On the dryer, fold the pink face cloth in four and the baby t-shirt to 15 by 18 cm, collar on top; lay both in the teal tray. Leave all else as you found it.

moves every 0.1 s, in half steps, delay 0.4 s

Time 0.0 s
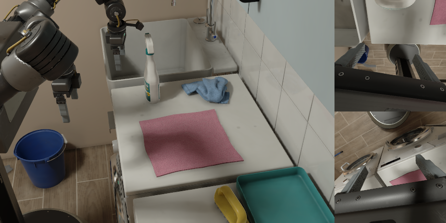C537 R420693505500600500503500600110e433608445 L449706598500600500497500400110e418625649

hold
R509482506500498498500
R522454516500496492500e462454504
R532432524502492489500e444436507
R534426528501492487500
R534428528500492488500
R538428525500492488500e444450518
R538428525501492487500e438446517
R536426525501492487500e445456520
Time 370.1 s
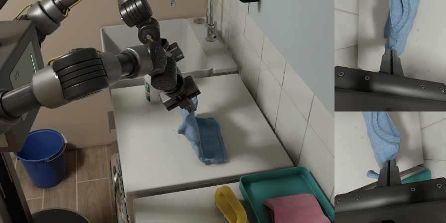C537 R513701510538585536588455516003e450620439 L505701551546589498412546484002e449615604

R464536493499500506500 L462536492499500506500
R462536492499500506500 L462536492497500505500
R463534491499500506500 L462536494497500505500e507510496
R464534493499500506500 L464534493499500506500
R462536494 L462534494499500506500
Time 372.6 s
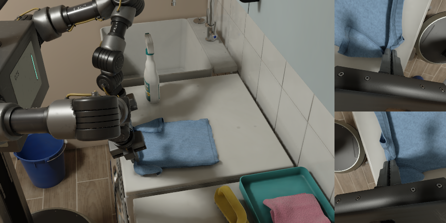C537 R465746501515594531596478517004e456643430 L458746543523597493404522483002e462639591

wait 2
R500498502500500500513 L500498500500500500514
R498496500500500500524 L498496500500500500525
R494494499 L494494499
R489490498500500500522 L489490498500500500514
R485478497 L485478497
R485466497 L485466497500500500503
R491454498 L489454498
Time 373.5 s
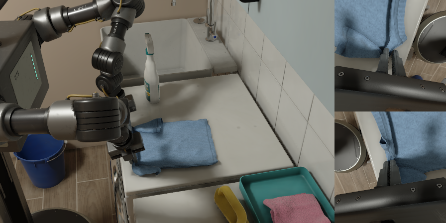C537 R464746501515594531596479517009e457644430 L457746542522597493404520483016e462640590

R498450498500500500506 L496450499500500500503
R507456496501508504500 L502458500502506500500
R517464494504516507505 L504470501506512499506
R529464490504526511500 L507470503508518498500e486466501
R534460489505532513505 L509464502508524498507e480460504
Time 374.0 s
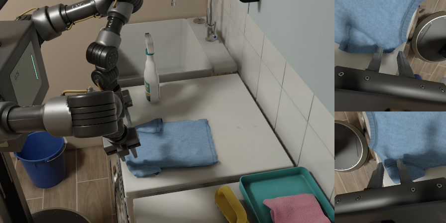C537 R462740500515594531596479517031e455638428 L454740542522597493404521483033e460634590

R539456492505534513500 L507464505510526498500e483466508
R540456494507534513506 L507466505510526498506e485472507
R542458497507534513500 L511468504510524498500
R542460497505534513507 L513470501510524498506
R545462499504534511500e493480506 L512472500510524498500
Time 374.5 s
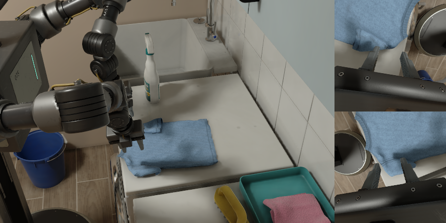C537 R467729498513594531599486500047e451631424 L455730542522597495403522496049e456624591

R547464500504536507507 L513474501511524496505
R550464504504536501500 L513476501511524494500
R550466506504536499508 L513476501511524494506
R553468509502538498500 L515476501511522494500
R554468513502538498508 L515476501511524494506
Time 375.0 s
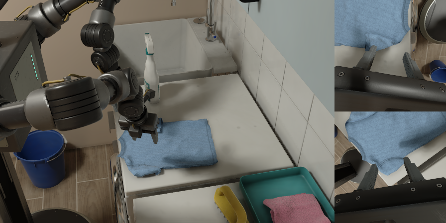C537 R478718497512594532595498469060e448626423 L458722543523597498405523520061e452618592

R555468517502538498500 L515478501511524496500
R557468519502538498508 L515480501513524495506
R558470523501536496500 L516482499513522493500
R558472525501536496508 L516482499511522494506
R561472528502538498500e507490566 L518482498511524494500e488482490
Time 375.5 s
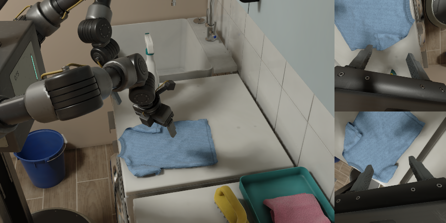C537 R491709499522593529579500439083e448623427 L461715543529596502413525542078e449613590

R562472532502538498507 L518482500511524494506
R562474534502538498500 L518484500511524494500
R560478535502536498504 L518486500511522494503
R551482530502530498500 L516492499509518496500
R537488523502522498500 L512494498507514496500
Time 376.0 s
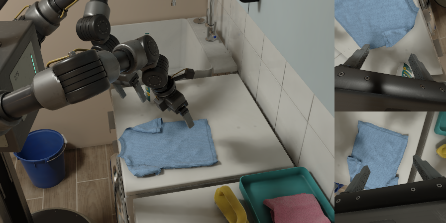C537 R507702505532592521555500416099e450621441 L465710543534594506425524562090e447609588

R519492512500512498500
hold
R500498498
L500500500
hold
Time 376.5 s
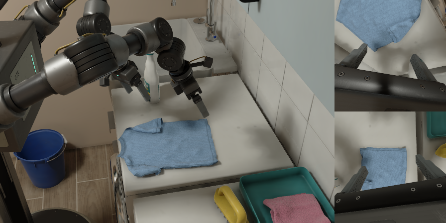C537 R520696513538592512529501404110e452622459 L470707543540591507439521576099e445607586

hold
R490506492500492500495 L515494511500504502496
R480510482500484500487 L529488521503510505490
R470516475500478500500 L543486530506514507500
R467520476500474500492 L552486534506518509494
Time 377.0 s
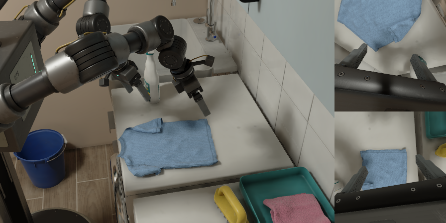C537 R521696513539591511527500404110e452622461 L470707543540591507439521577099e445607586

R461524477500470500500 L556490535504520509500
R460524484502470500492 L556494533504520509493
R461526488500470500500 L557496527506518509500e502508522
R462526492500470500493 L555498521506518509495
R460526496500470500500 L556502515504518507500
